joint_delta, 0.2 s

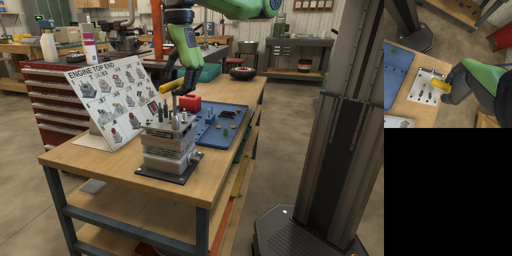R joints 52 -3 50 -103 -105, 634 -172 1096, 17 -55 -82, -24 78 -58, 32, tips 15 23 124, 21 70 126, 4 71 126, -12 71 122. Torso joints 924. Base. Camera 958 321 1240, -55 -72 -42, -79 61 -1

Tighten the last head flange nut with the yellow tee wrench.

R489501522489441501t500499500i500499500m500501500r500500500
